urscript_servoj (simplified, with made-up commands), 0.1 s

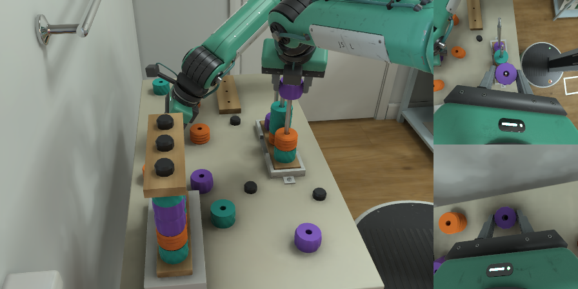R joints 89 -1 -113 52 -104 51 58, 823 49 21, 53 6 -85, 12 -99 0, 49. L joints 118 46 -117 110 130 -55 129, 532 122 203, -8 -53 -85, -99 14 0, 46. Torso joints 526. Base. Camera 645 881 616, 4 -80 -59, -100 -4 -2
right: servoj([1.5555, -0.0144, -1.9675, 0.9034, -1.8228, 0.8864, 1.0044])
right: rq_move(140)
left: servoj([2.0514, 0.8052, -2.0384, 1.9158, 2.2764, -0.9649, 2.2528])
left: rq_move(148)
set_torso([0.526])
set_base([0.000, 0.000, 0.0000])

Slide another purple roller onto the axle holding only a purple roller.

right: servoj([1.5551, -0.0138, -1.9672, 0.9030, -1.8215, 0.8877, 1.0017])
right: rq_move(172)
left: servoj([2.0515, 0.8056, -2.0381, 1.9154, 2.2767, -0.9659, 2.2527])
left: rq_move(171)
set_base([0.000, 0.000, -0.0001])
